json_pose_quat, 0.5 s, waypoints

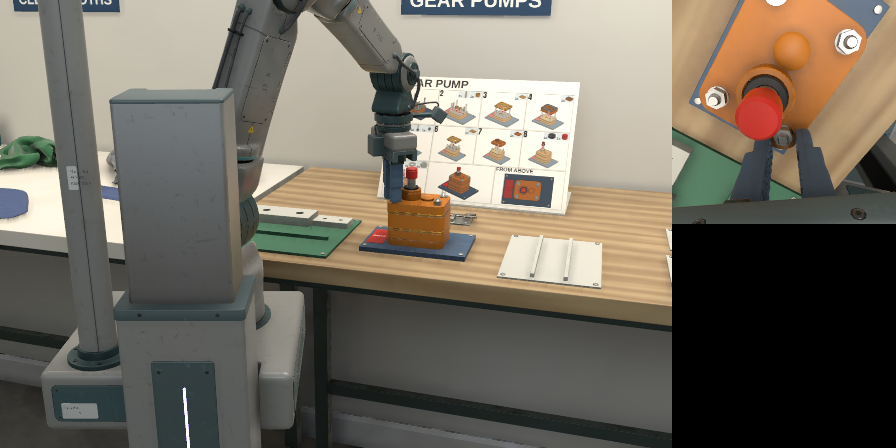R 318 -289 102, 0 0 -100, -94 -34 0, 18. Camera -1068 -212 492, 95 2 -31, 2 -100 -1
{"arm": {"position": [0.318, -0.289, 0.102], "rotation": [0.000, -0.818, 0.576, -0.003], "gripper": 0.018}}

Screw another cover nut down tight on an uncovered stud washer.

{"arm": {"position": [0.314, -0.294, 0.102], "rotation": [0.001, -0.999, 0.046, -0.001]}}
